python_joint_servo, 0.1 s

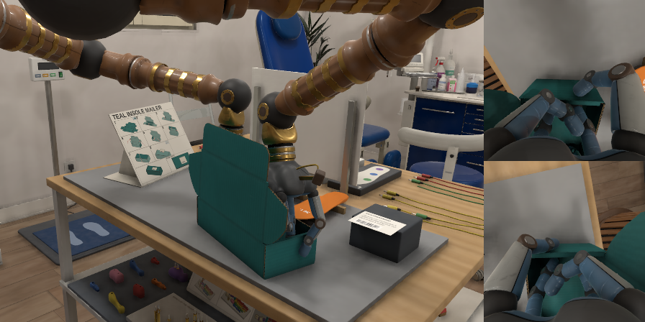R joints 38 95 -123 115 86 -76 -41, 522 -235 878, -17 -28 -95, -46 87 -17, 43, tips 0 -28 179, -26 0 114, 1 35 180, -34 3 180. L joints 26 74 -101 99 74 -86 -78, 610 18 872, -6 5 -100, 90 44 -3, 26, tips 0 34 147, -25 0 112, 1 -11 180, -11 1 180. Torso joints 378. Base. Camera -178 -658 1308, 75 59 -29, 63 -78 3
right.servo_j([0.659, 1.657, -2.145, 2.003, 1.502, -1.328, -0.707])
right.gripper.move(0.043)
right.move_thumb(0.000, -0.028, 0.179)
right.move_index(-0.026, 0.000, 0.114)
right.move_middle(0.001, 0.035, 0.180)
right.move_ring(-0.034, 0.003, 0.180)
left.servo_j([0.453, 1.285, -1.754, 1.727, 1.295, -1.499, -1.368])
left.gripper.move(0.026)
left.move_thumb(0.000, 0.034, 0.147)
left.move_index(-0.025, 0.000, 0.112)
left.move_middle(0.001, -0.011, 0.180)
left.move_ring(-0.011, 0.001, 0.180)
torso.move(0.378)
base.move(0.000, 0.000, 0.000)

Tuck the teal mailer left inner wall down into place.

right.servo_j([0.638, 1.654, -2.156, 1.989, 1.507, -1.347, -0.704])
right.gripper.move(0.029)
right.move_thumb(0.000, -0.027, 0.178)
right.move_middle(0.000, 0.035, 0.178)
right.move_ring(-0.037, -0.003, 0.178)
left.servo_j([0.453, 1.278, -1.759, 1.723, 1.289, -1.493, -1.371])
left.gripper.move(0.023)
left.move_thumb(0.000, 0.033, 0.146)
left.move_index(-0.022, 0.000, 0.119)
left.move_middle(0.000, -0.010, 0.179)
left.move_ring(-0.010, 0.000, 0.179)
